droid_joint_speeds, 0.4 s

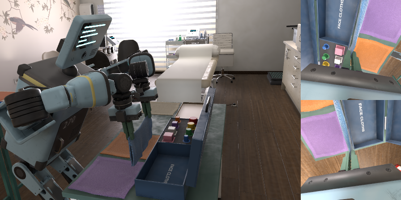R joints 150 45 -106 110 -74 86 -27, 488 -209 222, 12 -1 -99, 99 -1 12, 4. L joints 140 13 -94 93 -77 89 -12, 491 4 222, 12 0 -99, -99 1 -12, 4. Torso joints 373. Base. Camera 840 -1014 654, -29 90 -32, 95 29 -7

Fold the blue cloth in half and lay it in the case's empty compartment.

[-0.05, -0.08, -0.07, -0.33, -0.13, -0.10, -0.26, 0.99, -0.05, -0.18, -0.06, -0.45, -0.13, -0.03, -0.27, 0.98, 0.000, 0.000, 0.000, 0.000]
